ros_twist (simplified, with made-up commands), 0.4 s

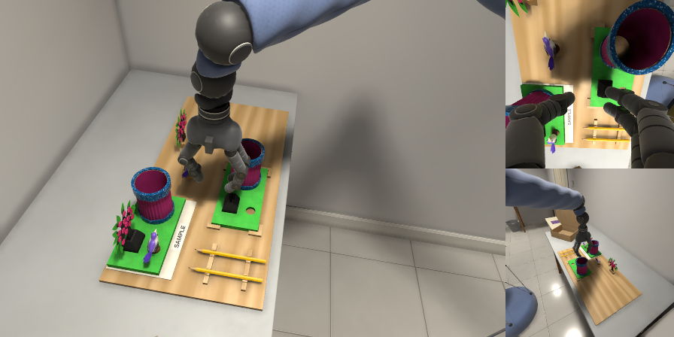R 859 -42 870, 0 0 -100, -94 -33 0, 51, tips 0 -38 177, 15 36 178, -15 36 178. Base. Camera 569 408 1469, 28 -63 -72, -88 -47 7

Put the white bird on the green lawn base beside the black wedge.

twist: {linear: {x: 0.208, y: -0.067, z: -0.007}, angular: {x: 0.01, y: 0.00, z: 0.03}}
gripper: {position: 0.051}
thumb: {thumb_x: 0.000, thumb_y: 0.000, thumb_z: 0.000}
index: {index_x: 0.000, index_y: 0.000, index_z: 0.000}
middle: {middle_x: 0.000, middle_y: 0.000, middle_z: 0.000}
cmd_vel: {linear: {x: 0.000, y: 0.000}, angular: {z: -0.003}}
